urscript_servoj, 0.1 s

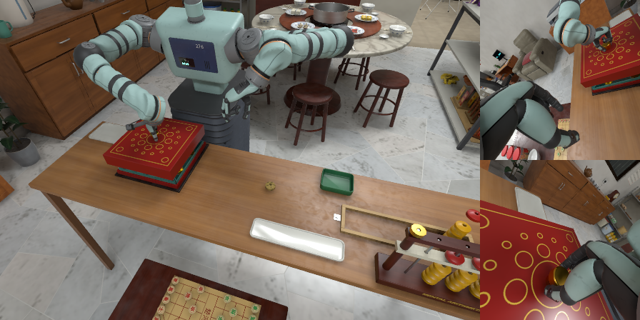R joints 103 25 -92 83 -109 130 -11, 418 -40 122, 1 -1 -100, -76 -65 0, 10, tips 12 23 104, 13 54 105, 5 38 52. L joints 70 100 -43 113 140 -74 1, 457 295 302, 0 0 -100, -61 80 0, 23, tips 13 -14 104, 12 -65 105, 5 -36 62. Torso joints 198. Base. Camera 1029 500 727, -68 -23 -70, -32 95 -1
servoj([1.7964, 0.4448, -1.5983, 1.4513, -1.9036, 2.2615, -0.1833]) # right
rq_move(222) # right
set_thumb([0.012, 0.023, 0.104]) # right
set_index([0.013, 0.054, 0.105]) # right
set_middle([0.005, 0.038, 0.052]) # right
servoj([1.2140, 1.7468, -0.7423, 1.9769, 2.4430, -1.2842, 0.0237]) # left
rq_move(181) # left
set_thumb([0.013, -0.014, 0.104]) # left
set_index([0.012, -0.065, 0.105]) # left
set_middle([0.005, -0.036, 0.062]) # left
set_torso([0.198])
set_base([0.000, 0.000, 0.0000])

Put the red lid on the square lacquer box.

servoj([1.7788, 0.4143, -1.5912, 1.4356, -1.9057, 2.2459, -0.1598]) # right
rq_move(255) # right
set_thumb([0.014, 0.038, 0.100]) # right
set_index([0.015, 0.040, 0.100]) # right
servoj([1.2143, 1.7468, -0.7421, 1.9781, 2.4423, -1.2835, 0.0248]) # left
rq_move(182) # left
set_base([0.000, 0.000, -0.0001])
